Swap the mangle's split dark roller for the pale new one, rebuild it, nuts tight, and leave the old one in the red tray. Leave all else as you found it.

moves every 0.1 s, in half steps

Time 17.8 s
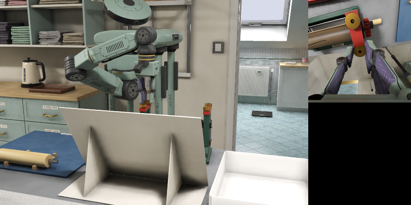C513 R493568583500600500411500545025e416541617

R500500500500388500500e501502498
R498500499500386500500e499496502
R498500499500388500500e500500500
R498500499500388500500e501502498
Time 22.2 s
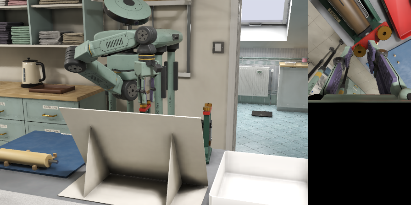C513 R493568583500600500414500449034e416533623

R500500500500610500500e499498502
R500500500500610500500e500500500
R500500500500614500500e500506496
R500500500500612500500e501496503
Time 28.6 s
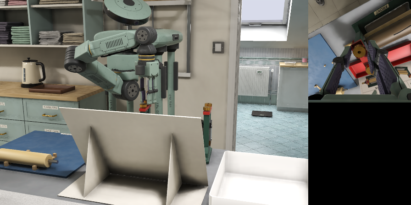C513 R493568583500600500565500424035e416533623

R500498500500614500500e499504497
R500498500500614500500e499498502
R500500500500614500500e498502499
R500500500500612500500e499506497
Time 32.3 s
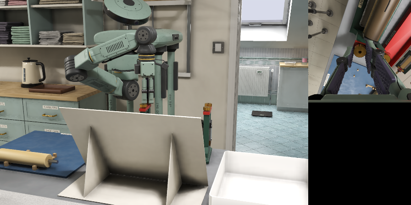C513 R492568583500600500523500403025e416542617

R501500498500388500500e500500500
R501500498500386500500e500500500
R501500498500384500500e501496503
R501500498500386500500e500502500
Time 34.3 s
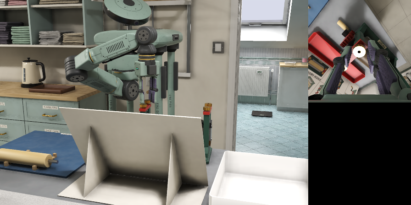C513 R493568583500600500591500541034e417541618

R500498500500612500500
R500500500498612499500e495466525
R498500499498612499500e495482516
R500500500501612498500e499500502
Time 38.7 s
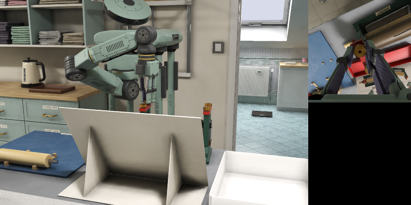C513 R492568583499600500583500445025e417541617

R502498501501388498500e499500502
R502498501498386499500e499500502
R502498501498388499500e499498502
R502498501500386500500e500506496
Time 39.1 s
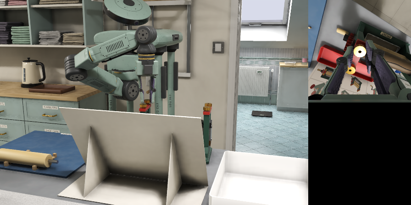C513 R492568583500600500596500527025e416541617

R502500501500394500500
R502502501500436500500
R500500500500476500500
hold
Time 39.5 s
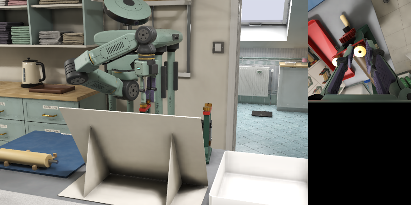C513 R493568583500600499571500571025e417545615

hold
hold
R500496500
R500492500
R500488500
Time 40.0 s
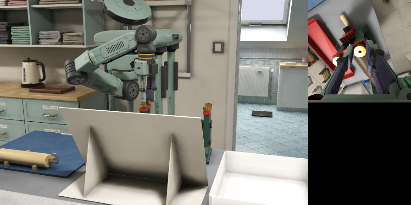C513 R493567583500600500571500571025e417545615

R500490500
R500494500
hold
hold
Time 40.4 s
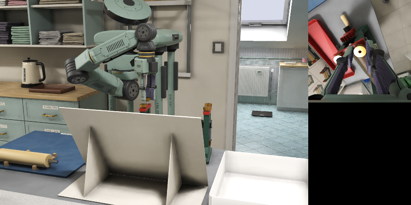C513 R493565583500600500571500571025e418544615

hold
R484478504500524500500
R464458509500550500500e479462536
R442464515501572498500e459460553
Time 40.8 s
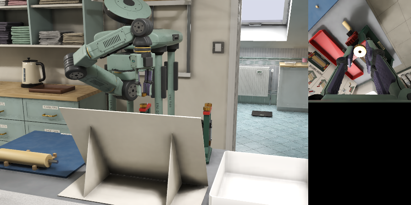C513 R487560584500600499586500550025e416540619

R427486517503588499500e445468565
R424508518502594501500
R427524517500594500500
R432538516500594500500
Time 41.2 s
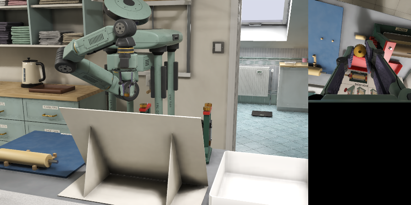C513 R471563588500600500598500481025e403535634

R438550514502596501500
R443558513502596501500
R447562510500594500500e460516548
R449562512500594500500e463520546
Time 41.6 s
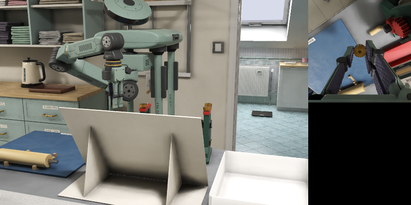C513 R458576591500600500560500420025e393535647

R449562512500596500500e465530540
R451562513500596500500e468526542
R452566511500596500500e469528540
R454566510500594500500e473530533
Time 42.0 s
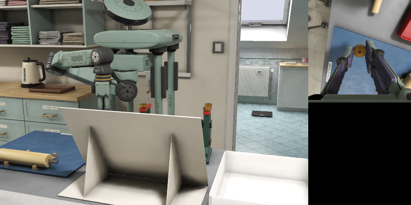C513 R449589593500600500500500400025e386541656

R462570510500594500500e479524532
R470574508500594500500e478536522
R478576506500586500500e482532515
R486570503500552500500
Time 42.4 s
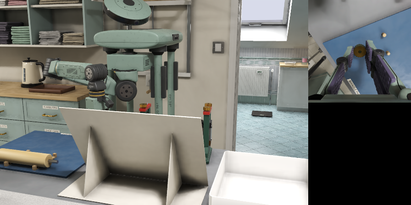C513 R441607594500600500432500426025e381548661

R492562502
R497538501
R500518500
R500506500
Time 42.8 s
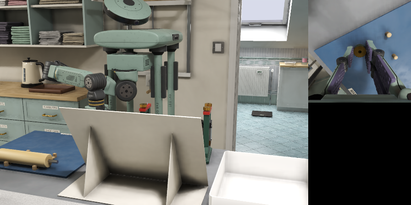C513 R441615595500600500430500429025e380551661

hold
hold
R500500500500500500511
hold
hold
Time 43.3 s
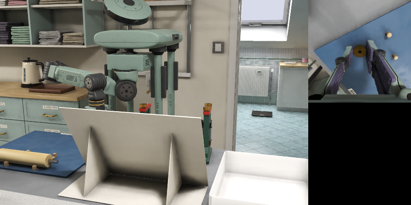C513 R441615595500600500430500428028e380551661

hold
hold
hold
R500492500
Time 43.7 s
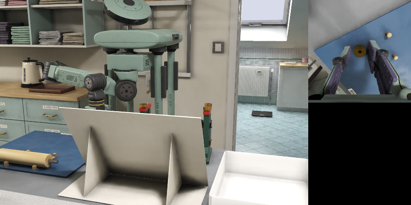C513 R441614595500600500430500428036e380551661

R500478500
R503460499500510500504
R509442496500526500500
R521428489500548500500e517470482
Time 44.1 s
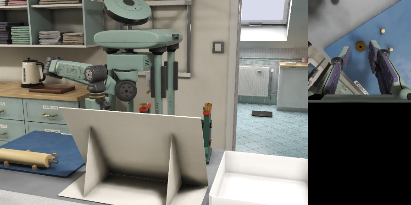C513 R442604594500600500421500439040e381547662

R536418479500572500500e522482459
R546414474502586501500e530472450
R554412472502592501500e536468443
R557414471500590500500e543462447
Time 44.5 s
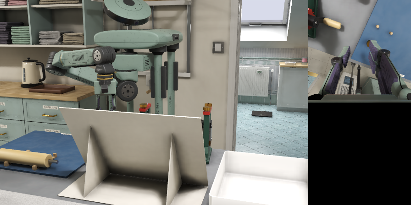C513 R452585588500600500400500499040e388541652

R558414469500592500500e548462447
R559414468500592500500e553468443
R559418468500590500500e554474441
R565426464500590500500e560478438
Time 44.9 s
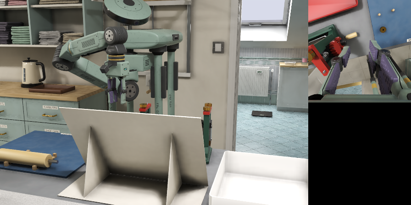C513 R464568582500600500418500557040e399533640

R573438460500590500500e569480434
R580462455500588500500e574482439
R583488454500584500500e571494440
R572506461499570502500e560502450
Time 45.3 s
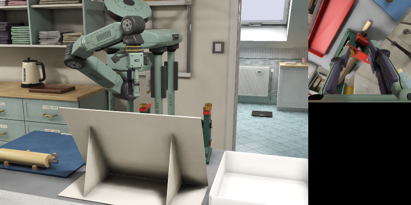C513 R483559572500600501478499598040e415530626

R555522470497548501500
R531522483498524499500
R511512493
hold
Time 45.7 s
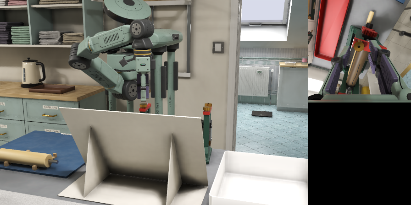C513 R489562569500600501494499600040e421530622

hold
hold
R501520498
R499538497
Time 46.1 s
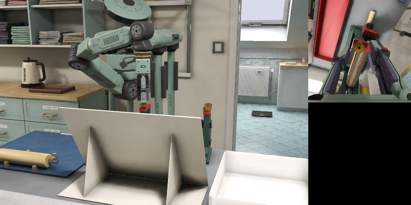C513 R489565569500600500494500600040e421530621

R499534497
R500516500
hold
hold
